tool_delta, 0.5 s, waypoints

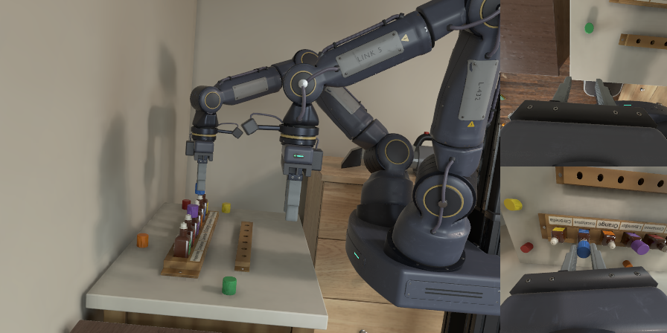R -108 263 1178, 0 100 0, 14 0 -99, 24. L 91 210 796, 0 100 0, 3 0 100, 46. Base. Camera 383, 1 17 99, 100 -8 0

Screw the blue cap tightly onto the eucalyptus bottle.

R500500523500500500490 L500500500 B500500500
